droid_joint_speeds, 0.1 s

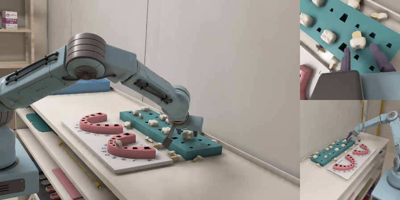R joints 61 58 55 92 -12 36 -82, 648 -182 67, 50 50 -71, 70 -71 0, 45. Torso joints 495. Base. Camera -87 -1200 471, 50 84 -23, 87 -50 6

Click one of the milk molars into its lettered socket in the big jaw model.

[-0.08, 0.09, -0.05, -0.06, -0.01, -0.05, 0.01, 0.38, 0.000, 0.000, 0.000, 0.00]
